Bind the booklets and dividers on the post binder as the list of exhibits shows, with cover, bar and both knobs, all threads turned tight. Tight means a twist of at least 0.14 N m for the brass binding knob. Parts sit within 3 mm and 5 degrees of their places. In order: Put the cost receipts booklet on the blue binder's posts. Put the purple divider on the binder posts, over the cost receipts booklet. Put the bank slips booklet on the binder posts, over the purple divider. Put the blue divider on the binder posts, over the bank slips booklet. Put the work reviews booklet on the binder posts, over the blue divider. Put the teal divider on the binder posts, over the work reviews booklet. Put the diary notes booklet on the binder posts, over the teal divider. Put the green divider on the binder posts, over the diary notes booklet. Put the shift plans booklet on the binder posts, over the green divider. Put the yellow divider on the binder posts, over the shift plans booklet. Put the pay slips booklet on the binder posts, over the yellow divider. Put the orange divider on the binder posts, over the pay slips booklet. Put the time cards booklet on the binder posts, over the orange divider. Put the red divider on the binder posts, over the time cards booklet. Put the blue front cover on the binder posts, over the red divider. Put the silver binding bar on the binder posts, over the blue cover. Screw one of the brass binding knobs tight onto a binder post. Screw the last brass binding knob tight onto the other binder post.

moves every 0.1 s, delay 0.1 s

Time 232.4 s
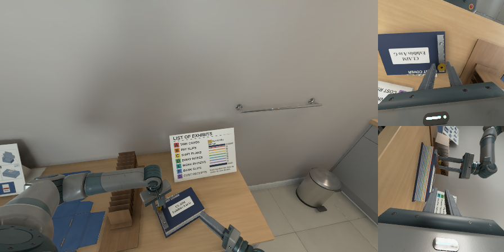C536 R514686332424505565496400503024e622627258 L463696342500600500419500441034e384615317

hold
hold
hold
hold
hold
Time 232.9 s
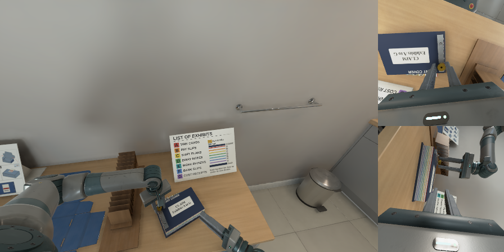C536 R514686332424505565496400503024e622627258 L463695342500600500419500442023e384615317

L501499499
L501499499500504500500
L501499499500522500500
L501499499500543500500e500488511
L501499499500559499500
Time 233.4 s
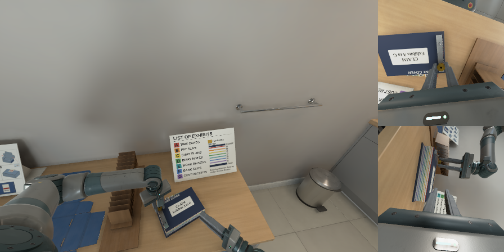C536 R514686332424505565496400503024e622627258 L463695342500600500412500453023e384613318

L501499499500564500500
L501499499500566500500
L502499499500566500500
L502499499500567500500
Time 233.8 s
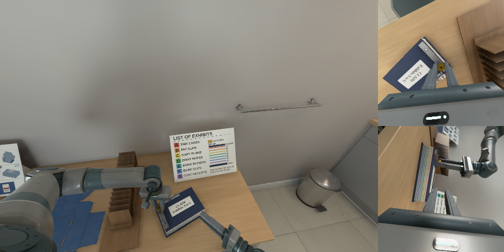C536 R514686332424505565496400503024e622627258 L463696342500600500403500525023e383608322

L502499499500567500500e503485514
L502499499500567500500
L502499499500566500500
L502499499500566499500
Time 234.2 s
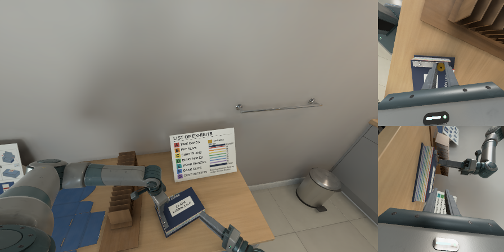C536 R514686332424505565496400503024e623627258 L463695342499600500458500591023e384603326

L502499499500566499500
L503499498500567499500
L503499498500567500500e506486513
L503499498500567500500
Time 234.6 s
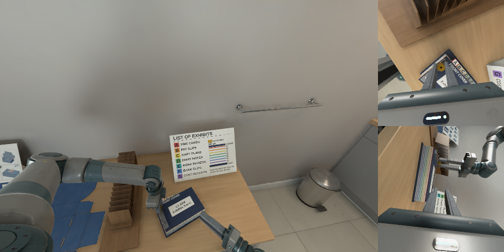C536 R514686332424505565496400503024e623627258 L463695342500600500525500597023e385599330

L503499498500567500500
L503498498500567500500
L502498498500567500500
L502498497499566500500
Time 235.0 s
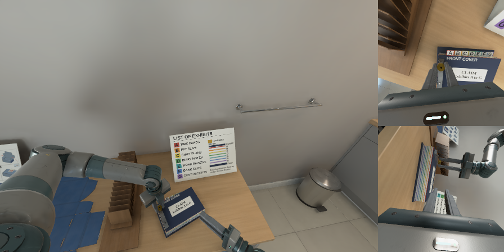C536 R514686332424505565496400503024e623627258 L463695342499600500586500551023e386594333

L502498497499566500500
L502498497499566500500
L502498497500567499500e507485511
L502498497500567500500
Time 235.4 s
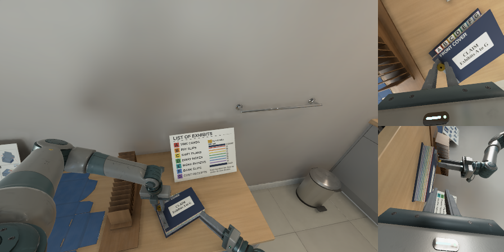C536 R514686331424505565496400503024e623627258 L463695342500600500597500475023e388590336

L502498497500567500500
L501498497499566500500
L501498498499563500500
L501498498499545500500
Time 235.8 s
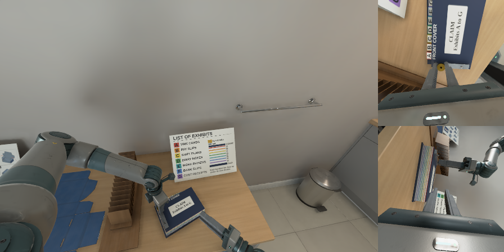C536 R514686331424505565496400503024e623627258 L463695342500600500551500414023e390585339

hold
L501498498500507500500
hold
hold
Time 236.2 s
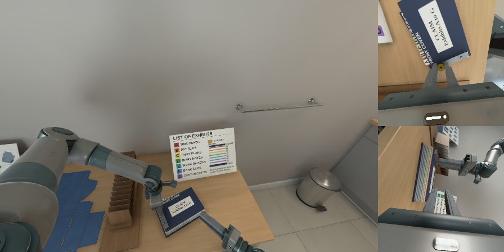C536 R514686331424505565496400503024e623627258 L463695342500600500523500403023e391584340

L501498498500500500511
hold
hold
hold
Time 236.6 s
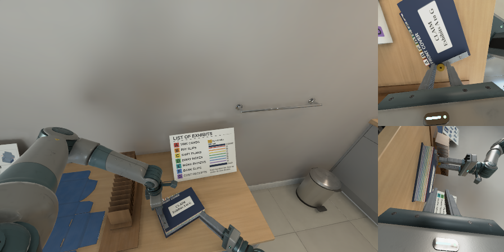C536 R514686332424505565496400503024e622627258 L464695342500600500523500403034e391584341

L500499499500496500500
L500499499500478500500
L500499499500457500500
L500500499500442500500
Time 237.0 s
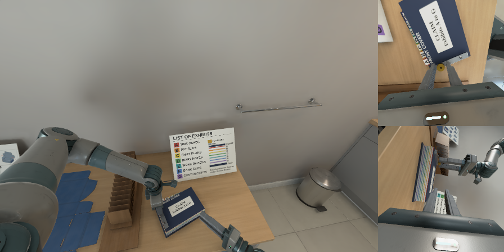C536 R514686331424505565496400503024e622627258 L464695342500600500543500410034e390585339

L500499499500436500500
L499499499500435500500
L500499499500434500500e496512492
L500500499500434500500
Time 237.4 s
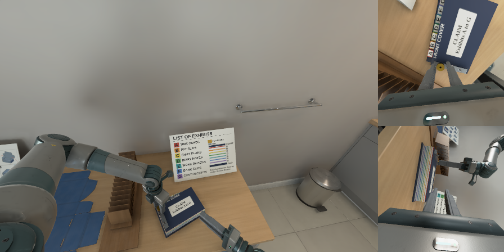C536 R514686332424505565496400503024e622627258 L463695342500600500590500456034e387590336

L501499499501434500500
L500499499500434501500
L500499498500434501500
L500499499500434500500
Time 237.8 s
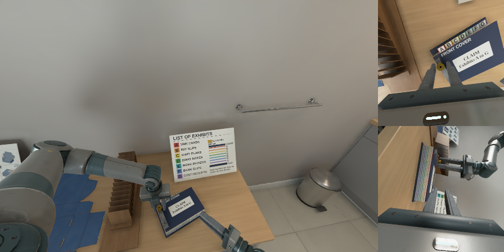C536 R514686332424505565496400503024e622627258 L463695342500600499591500542034e386594333

L500499499501435500500e498512492
L500499499501435500500
L501499499500435500500
L501499498500434500500
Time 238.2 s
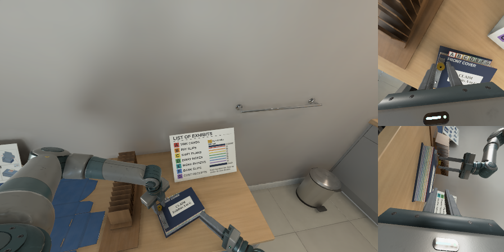C536 R514686332424505565496400503024e622627258 L463695342500600500535500594034e384599330

L500499499500434500500
L500499499500434500500e500512492
L500500499500434500500
L501499499500434500500
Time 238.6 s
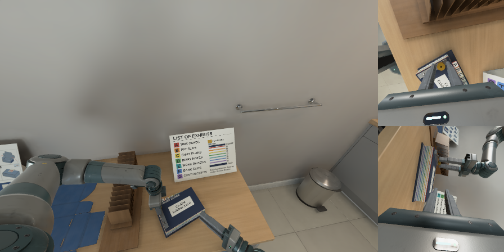C536 R514686332424505565496400503024e622627258 L463695342500600500467500594034e384603326

L501499499500434500500
L501499499500435500500
L500499498500435500500
L500500498500435501500e501514491
